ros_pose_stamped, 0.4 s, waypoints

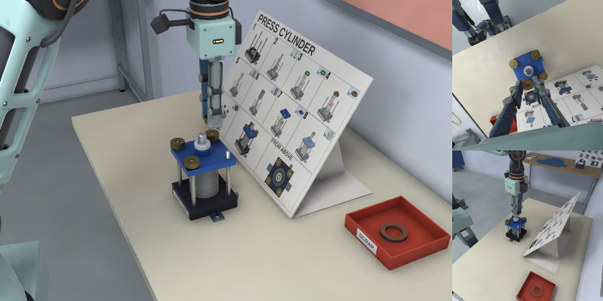R 412 294 1002, -1 0 -100, -9 100 0, 26. Base. Camera 256 -566 1474, 17 83 -54, 98 -21 -1
pose: {position: {x: 0.4119, y: 0.2944, z: 1.0023}, orientation: {x: 0.047, y: -0.999, z: -0.001, w: 0.003}}
gripper: {position: 0.0264}
base: {forward: 0.0000, left: 0.0000, turn_left: 0.000}

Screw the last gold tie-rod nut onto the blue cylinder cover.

pose: {position: {x: 0.4363, y: 0.2747, z: 0.9643}, orientation: {x: 0.119, y: -0.993, z: -0.001, w: 0.001}}
gripper: {position: 0.0000}
base: {forward: 0.0000, left: 0.0002, turn_left: 0.000}
